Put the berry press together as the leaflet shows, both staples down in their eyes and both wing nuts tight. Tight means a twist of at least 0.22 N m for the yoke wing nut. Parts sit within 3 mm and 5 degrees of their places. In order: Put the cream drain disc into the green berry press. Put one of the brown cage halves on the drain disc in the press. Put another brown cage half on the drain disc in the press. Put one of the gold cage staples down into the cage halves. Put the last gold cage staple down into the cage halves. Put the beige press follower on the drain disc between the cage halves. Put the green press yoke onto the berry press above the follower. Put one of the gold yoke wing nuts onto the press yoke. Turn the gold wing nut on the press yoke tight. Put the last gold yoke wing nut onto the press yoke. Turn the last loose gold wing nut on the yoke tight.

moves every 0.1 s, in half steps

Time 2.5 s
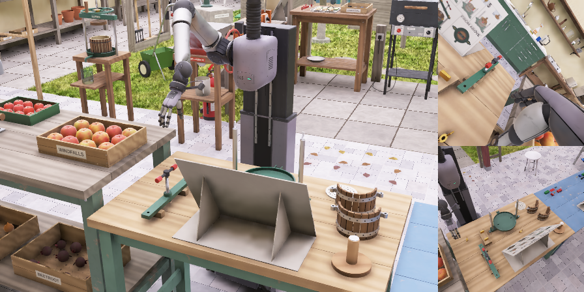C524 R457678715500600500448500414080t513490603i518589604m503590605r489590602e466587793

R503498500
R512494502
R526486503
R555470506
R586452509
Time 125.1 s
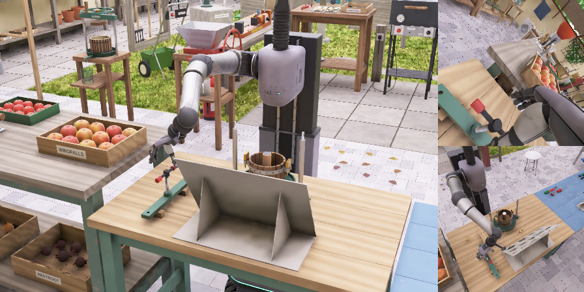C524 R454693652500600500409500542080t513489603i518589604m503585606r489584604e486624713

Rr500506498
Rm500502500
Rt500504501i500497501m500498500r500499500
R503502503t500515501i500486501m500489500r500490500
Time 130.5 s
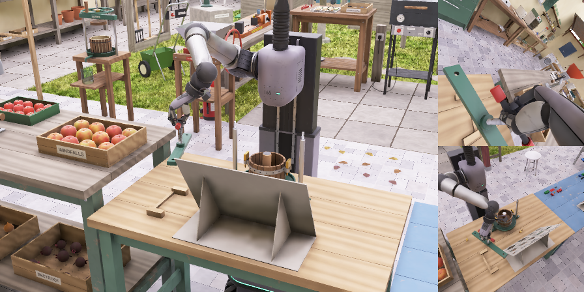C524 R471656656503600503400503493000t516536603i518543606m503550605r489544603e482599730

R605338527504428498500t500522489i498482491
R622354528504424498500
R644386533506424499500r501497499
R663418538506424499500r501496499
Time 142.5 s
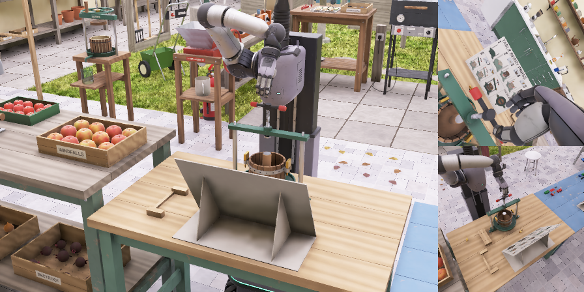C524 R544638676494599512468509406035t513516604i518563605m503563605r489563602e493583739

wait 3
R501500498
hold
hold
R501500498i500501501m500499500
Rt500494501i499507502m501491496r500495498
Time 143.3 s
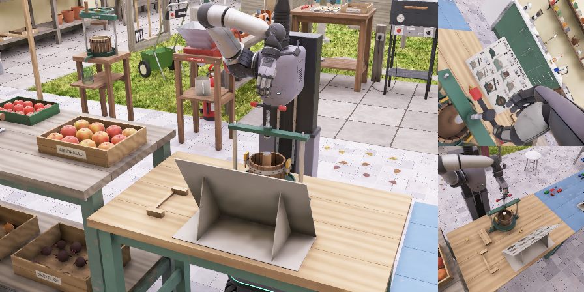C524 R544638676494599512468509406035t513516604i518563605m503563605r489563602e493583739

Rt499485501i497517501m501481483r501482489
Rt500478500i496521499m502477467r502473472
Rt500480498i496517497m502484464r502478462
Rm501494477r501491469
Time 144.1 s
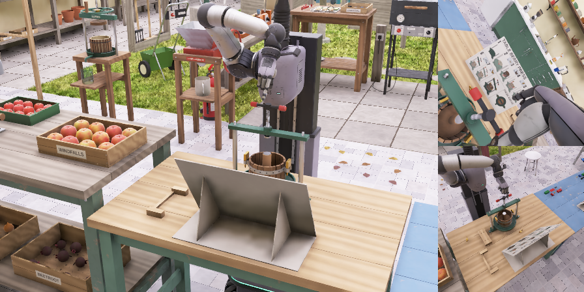C524 R544638676494599512468509406060t513490603i513589604m505537563r492534556e493583739

B511508500
B523518500
B535527500
B544533500
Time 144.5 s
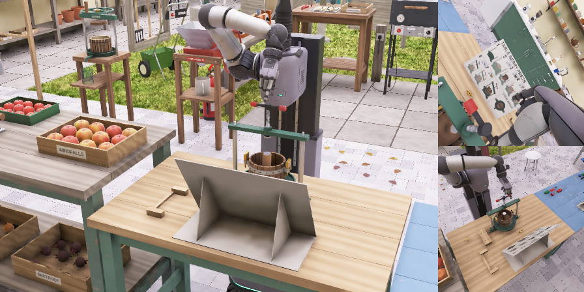C524 R546637667494599511468509406060t513489603i513589604m505537563r491534556e496583729

B549537500
B550538500
B548536500
B542531500
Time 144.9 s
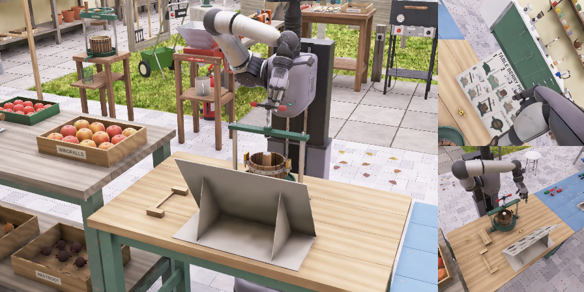C524 R551638641494599512468509406060t513489603i513589604m505537563r491534556e501583705

B533524500
B521516500
hold
hold
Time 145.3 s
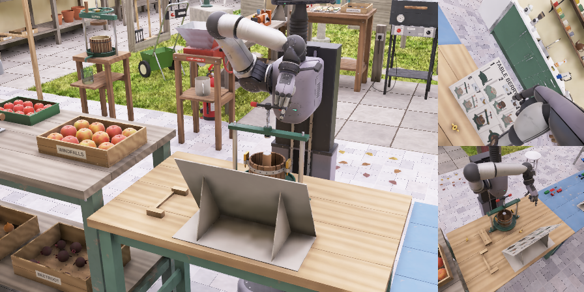C524 R554638628494599512468510406060t513489603i513589604m505537563r491534556e504583693

hold
hold
hold
hold
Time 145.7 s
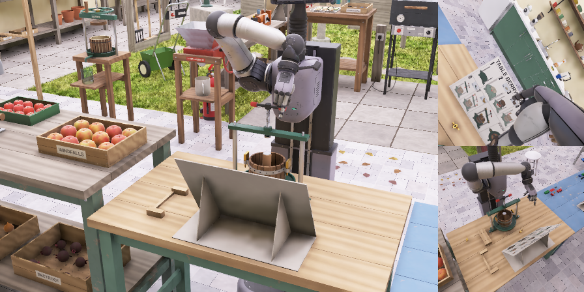C524 R553638630494599512468509406060t513489603i513589604m505537563r491534556e503583693

hold
hold
R500514503t500504501i500495501
R497536500498500499500t500512501i500488501
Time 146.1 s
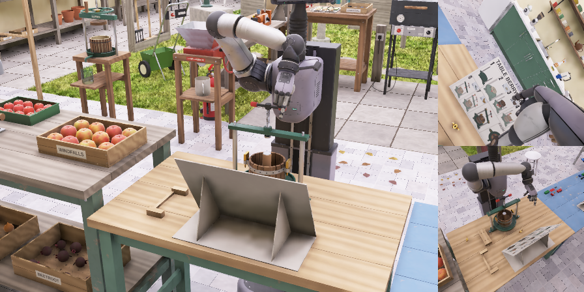C524 R554638630494599512468509406060t513490603i513588604m505537563r491534556e503583693

R493572502497500497500t500514501i500488501
R489606504494500498500t500512500i500488500
R485634506494500498500t500511500i500488500
R482654509494500498500t500512500i500488500
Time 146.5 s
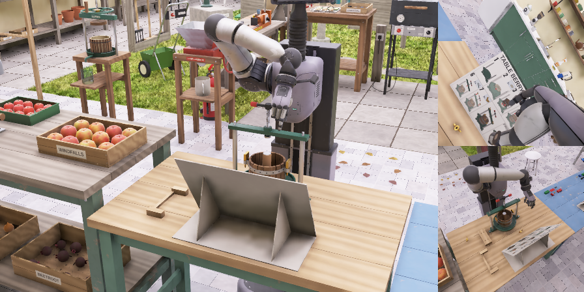C524 R552648630495599510468508406037t513505605i513572605m505537563r491534556e502585691

R482664509494500495500t500510500m500500499r500500499
R482668509494500495500t500501500i500498500m500500499
R482668509494500495500t500501500i500499500m499500500
R482668509493500496500t501506499i501491499m499500500e503574427
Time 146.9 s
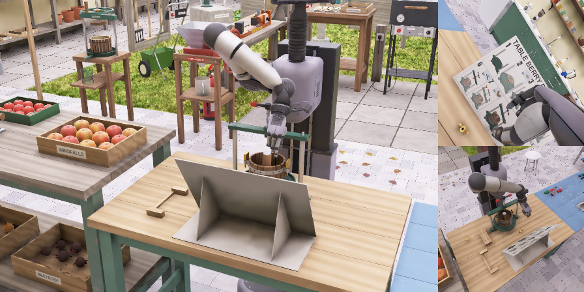C524 R549673631496600507468505405024t513514605i513564605m505537562r491534555e501592683

R484668510493500496500t501519496i502480495m500500498r500500498e501590423
R483668512493500496500t500504500i500497500m501500500r500500501
R484662510491500495500t499495501i499509501r500500501
R484652510
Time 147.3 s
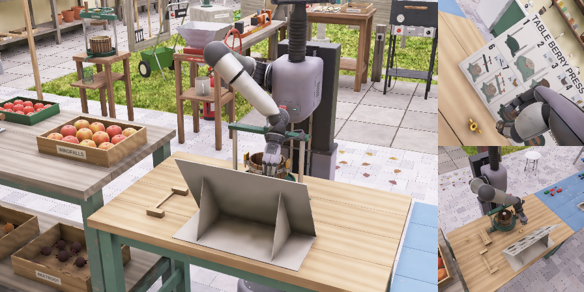C524 R546698632498600504468503405009t513523603i514553604m505536561r491534555e501606671

R488624508493500496500m500500501
R491592505
R495554503
hold
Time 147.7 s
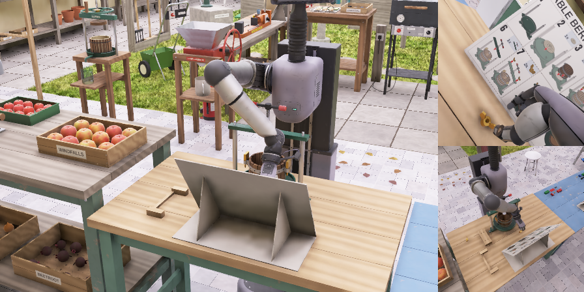C524 R544718633500600500468500405021t512516605i513563605m505536562r491534555e502619665

hold
hold
hold
hold
R503506500
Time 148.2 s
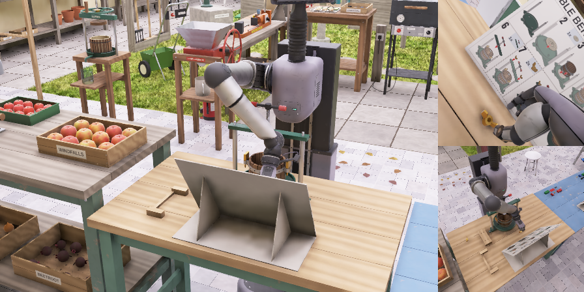C524 R544719633500600500468500405021t512516605i513563605m505536562r491534555e502620665

R503514500
R504532498e499532492
R504546498
R504554498
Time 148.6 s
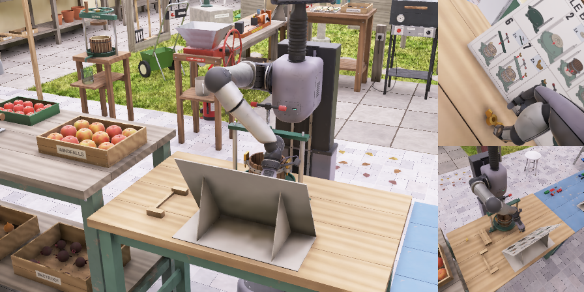C524 R544723633500600500468500405021t512516605i513563605m505536562r491534555e502623664

R503554500
R503546500
R502534501
R502520501
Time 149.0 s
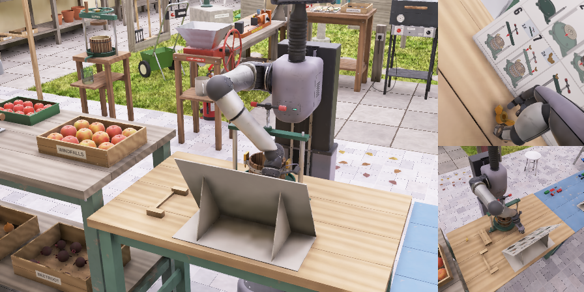C524 R545731633500600500468500405021t512516605i513563605m505536562r491534555e503630662

R502510501
hold
hold
hold
Rt500505500i500497500
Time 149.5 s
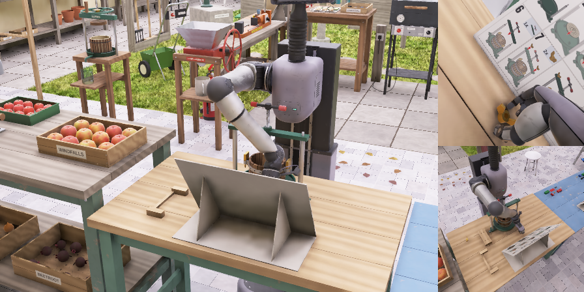C524 R545732633500600500468500405021t512516605i513563605m505536562r491534555e504631662

Rt500506500i500496500
Ri500496500
Rt500505500i500496500
Rt500505500i500496500
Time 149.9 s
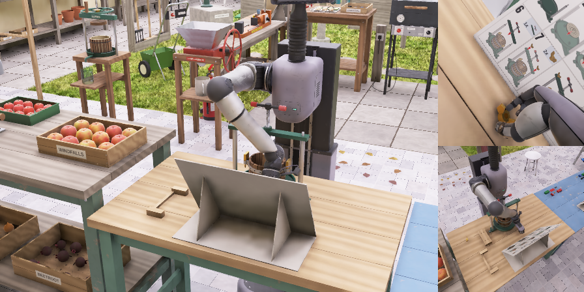C524 R545732633500600500468500405013t512522605i513559605m505536562r491534555e504631662

Ri500496500
Rt500505500i500496500
Rt500505500i500496500
Rt500506499i500496500
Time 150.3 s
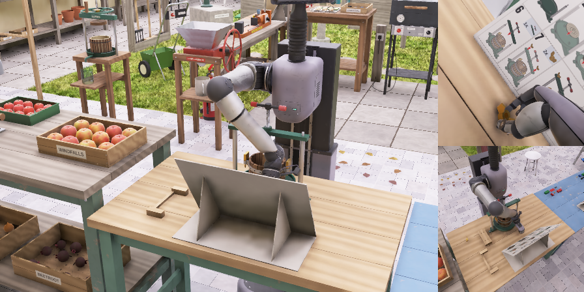C524 R545732633500600500468500405007t512526605i513554605m505536562r491534555e504631662

Rt500503499i500498500
Rt501507498i501494498m500500499r500500499
Rt501508497i501492497m500500497r500500497
R502498501t501505499i501496499
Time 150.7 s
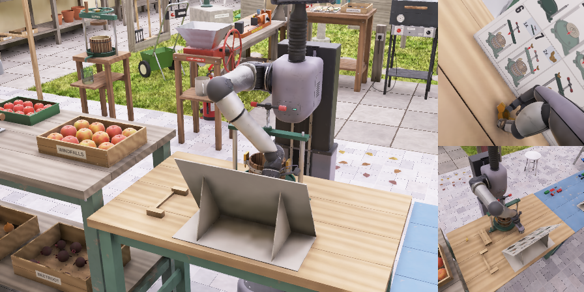C524 R544732633500600500468500405005t513527604i513553605m506537561r491534553e504631662

R502482501m500500497r500500498
R501462498m500500497r500500498
R502432494500502500500
R505406488
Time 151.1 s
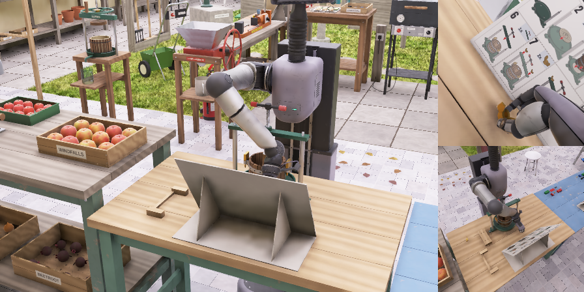C524 R545726632500600500467500406005t513527605i513554605m506537557r491534551e503627663

R508376475500504500500m500500499r500501499e490402531
R509352464500506500500e494388542
R511338455500506500500e498384550
R512330450500508500500e503386557
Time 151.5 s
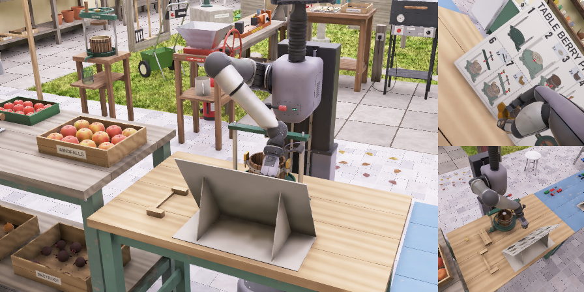C524 R545705627500600500464500407005t513527605i513554605m506537557r491535550e502612668

R515328450e503396559
R514326449500508500500e506410559
R514324449e507424555
R514326449503508500500
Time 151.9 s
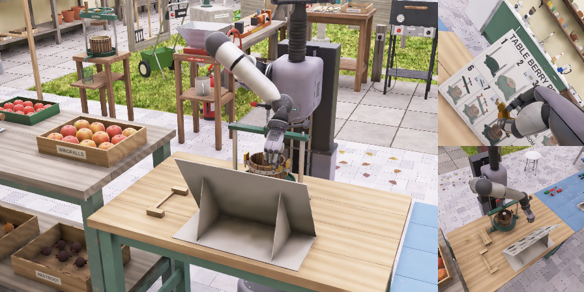C524 R547679619500600500461500408005t513528605i513554605m506537557r491535550e503597677

R514330452
R514340455501506498500
R512368463500506500500
R509402474
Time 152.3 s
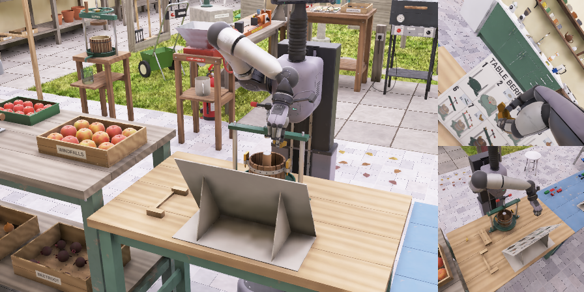C524 R549656612500600500458500409005t513528605i513554605m506537557r491535550e505590682

R506442484
R504470493
hold
hold
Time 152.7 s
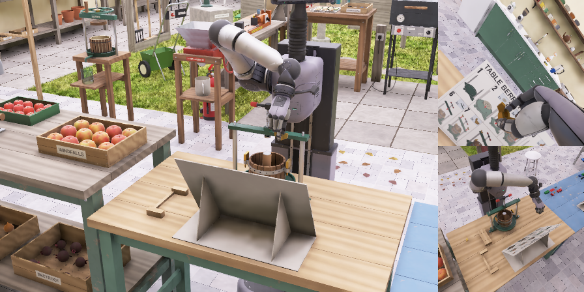C524 R549651610500600500457500410005t513528605i513554605m506537557r491535550e506588683

hold
hold
B497500500
B487500500
B473500500
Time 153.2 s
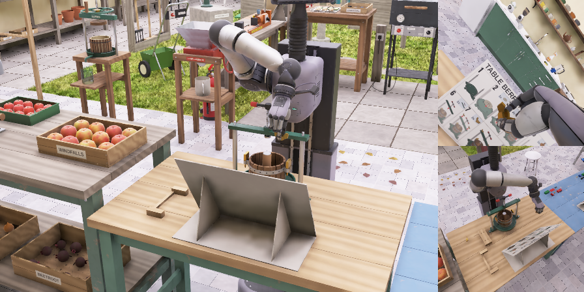C524 R550651611500600501457501410005t513528605i513554605m506537557r491535550e507588685

B459500500
B448501500
B440501500
B435501500
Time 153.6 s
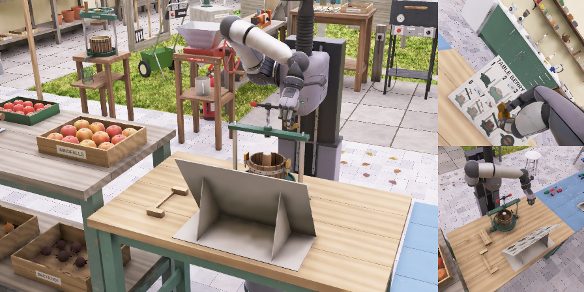C524 R560650633500600500457500410005t513528605i513554605m506537557r491535550e515588703

B435500500
B438501500
B445501500
B454501500
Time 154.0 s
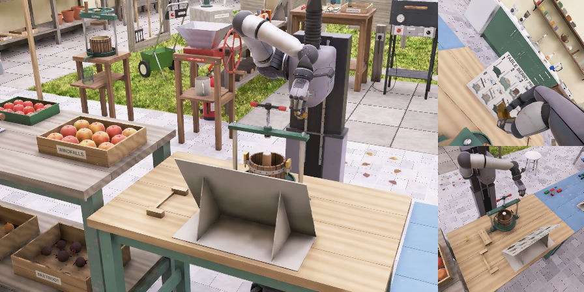C524 R571650655500600500457500410005t513528605i513554605m506537557r491535550e526588725

B467500500
B482500500
R498502493501500498500
R498504490
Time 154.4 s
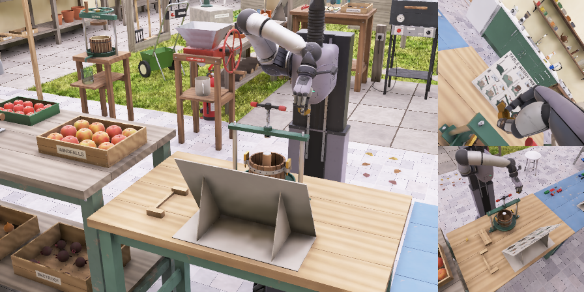C524 R573650661500600500457500410005t513528605i513554605m506537557r491535550e530588733

Rt499504499i500495499
hold
hold
hold
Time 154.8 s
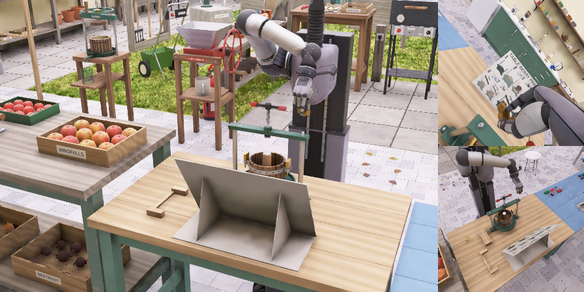C524 R573651661500600500457501410005t512527605i513554605m506537557r491535550e530588733

hold
hold
R502510501
R502524504500498500500
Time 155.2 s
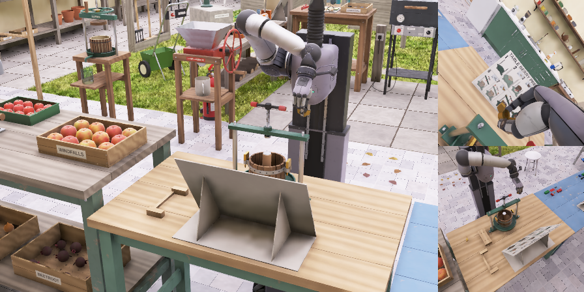C524 R573651661501600500457501410005t512527605i513554605m506537557r491535550e530588733

R502548507499496502500
R502566507499494502500
R502566507499494502500
R502556507500494500500
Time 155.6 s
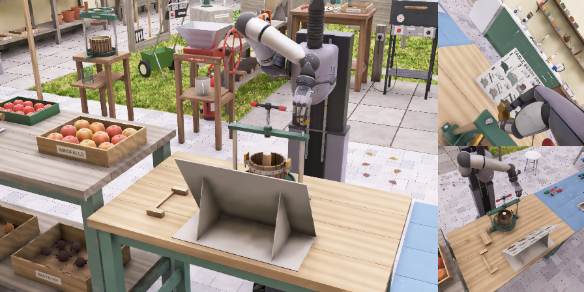C524 R573660661500600500460500409005t512527605i513554605m506537557r491535550e529590731

R503534505
hold
hold
hold
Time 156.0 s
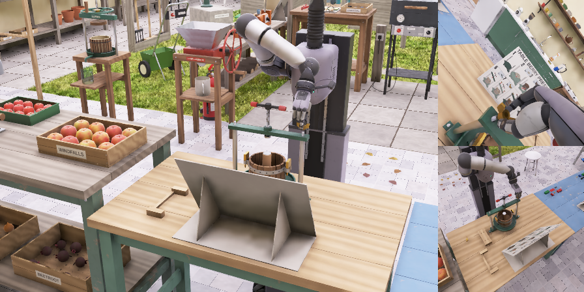C524 R573663662500600500461500408005t512527605i513554605m506537557r491535550e529591730

R502500501
Rt501504499i501495498
hold
R502502501
R504504501
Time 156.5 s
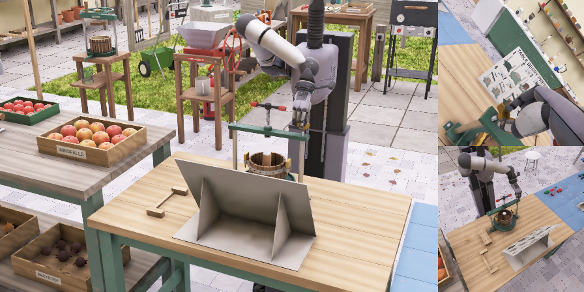C524 R573663662500600500461500408005t512527605i513553605m506537557r491535550e529592730

R504508501
R504512501
R503514500
R502514501
